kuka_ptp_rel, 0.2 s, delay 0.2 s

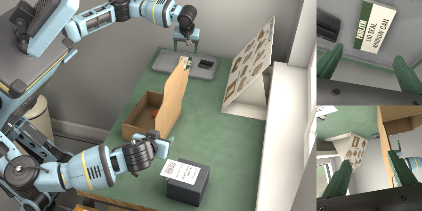R joints 115 29 -69 65 -50 65 -64, 661 -56 159, 2 91 -42, -100 2 -1, 59. L joints 139 67 -103 71 79 -97 -77, 530 619 89, -7 28 -96, -98 -20 1, 82. Torso joints 286. Base. Camera 980 -960 1046, -27 74 -62, 93 36 2

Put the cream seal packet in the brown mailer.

R: PTP_REL {A1 0.00, A2 0.05, A3 0.01, A4 0.09, A5 0.00, A6 -0.02, A7 0.03}
L: PTP_REL {A1 -4.20, A2 0.66, A3 0.01, A4 1.69, A5 -0.44, A6 4.41, A7 0.44}
L: GRIP(78.6)
